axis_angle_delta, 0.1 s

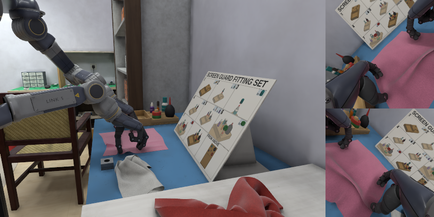R 441 -155 15, 3 1 -100, 98 19 3, 51, tips 15 8 124, 23 74 125, 6 74 124, -10 40 62, -21 40 56. L 442 52 16, 3 0 -100, -98 22 -3, 46, tips 13 -11 124, 23 -72 125, 6 -72 124, -10 -40 59, -21 -40 54. Base. Camera 363 -831 310, 27 94 -23, 96 -27 0

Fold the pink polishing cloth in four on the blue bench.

right position: 0.4 -0.1 -0.4; rotation: 0.06 -1.00 -0.02 1.0; gripper: 3.3; thumb: 0.1 1.6 -0.1; index: 0.0 -0.2 -0.1; middle: 0.0 -0.1 0.0; ring: 0.0 0.0 -0.3; little: 0.1 -0.1 -0.1
left position: 0.5 0.1 -0.5; rotation: -0.07 -0.99 0.16 1.1; gripper: 2.8; thumb: 0.3 -1.8 -0.2; index: 0.0 0.1 -0.1; middle: 0.0 0.1 -0.1; ring: 0.0 -0.1 -0.1; little: 0.0 -0.1 -0.1
base: 0.0 0.0 0.0
